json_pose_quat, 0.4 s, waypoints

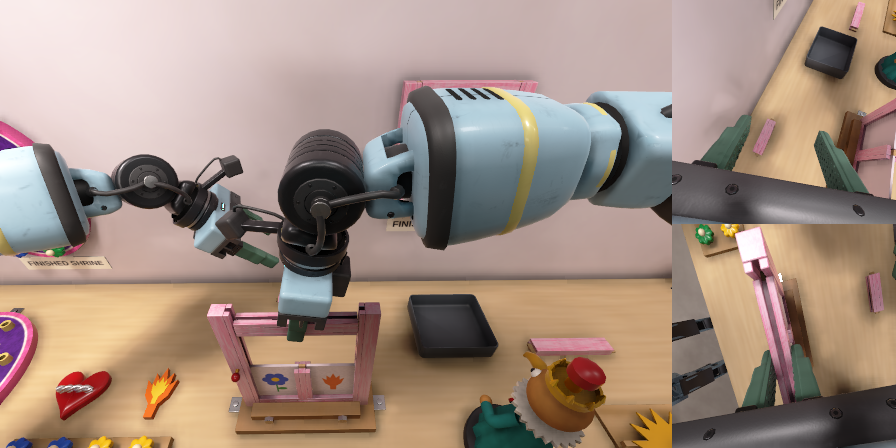R 408 47 1025, 0 19 -98, 100 1 0, 17. L 582 117 1007, 22 -65 -73, -97 -23 -9, 70. Base. Camera 187 -1 1355, 79 -1 -61, -1 -100 0
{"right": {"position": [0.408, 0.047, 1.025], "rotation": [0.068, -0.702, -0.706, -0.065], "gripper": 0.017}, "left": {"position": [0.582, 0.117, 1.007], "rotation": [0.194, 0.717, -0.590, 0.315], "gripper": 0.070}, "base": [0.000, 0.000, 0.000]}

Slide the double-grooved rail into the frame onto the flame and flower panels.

{"right": {"position": [0.409, 0.046, 0.951], "rotation": [0.069, -0.701, -0.706, -0.066], "gripper": 0.000}}
